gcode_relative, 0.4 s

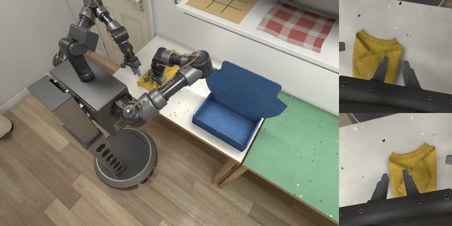R 395 -74 77, -1 25 -97, -4 97 25, 32. L 388 84 77, 1 -25 -97, -4 97 -25, 33. Base. Camera -158 -668 1060, 39 33 -86, 64 -77 -1

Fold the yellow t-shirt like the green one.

T1 G91 G1 X0.3 Y2.6 Z-21.1 A-1.5 B0.2 C0.1 S28.4
T2 G91 G1 X-0.2 Y-1.4 Z-20.6 A1.6 B0.0 C0.0 S26.7
